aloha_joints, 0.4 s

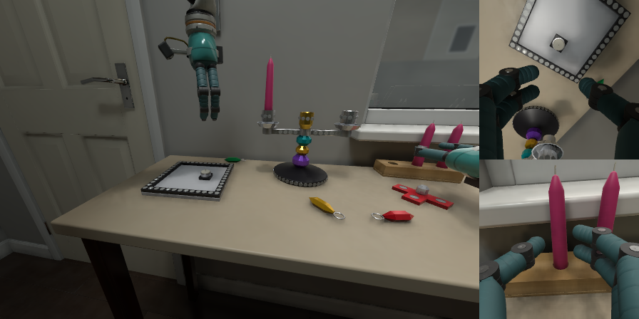R joints 98 77 -118 102 -34 -65 -124, 660 -386 84, 99 -9 -8, -9 -100 0, 29, tips 0 -24 146, 12 22 147, -12 23 147. L joints 133 58 -105 85 -65 77 78, 570 161 174, 0 0 -100, 87 50 0, 41, tips 0 29 146, 12 -28 146, -12 -28 147. Torso joints 396. Base. Head 10 20. Camera 189 16 202, 93 16 -34, 17 -98 0
[2.318, 1.010, -1.830, 1.481, -1.137, 1.348, 1.363, 0.32, 0.000, 0.029, 0.146, 0.012, -0.028, 0.146, -0.012, -0.028, 0.147, 1.710, 1.345, -2.068, 1.786, -0.593, -1.140, -2.168, 0.23, 0.000, -0.024, 0.146, 0.012, 0.022, 0.147, -0.012, 0.023, 0.147, 0.396, 0.000, 0.000, 0.000, 0.174, 0.348]

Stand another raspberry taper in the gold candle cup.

[2.318, 1.010, -1.830, 1.482, -1.137, 1.348, 1.363, 0.32, 0.000, 0.030, 0.146, 0.012, -0.029, 0.146, -0.012, -0.029, 0.147, 1.710, 1.307, -2.049, 1.701, -0.578, -1.087, -2.152, 0.09, 0.000, -0.014, 0.146, 0.012, 0.013, 0.147, -0.012, 0.013, 0.147, 0.396, 0.000, 0.000, 0.000, 0.174, 0.348]
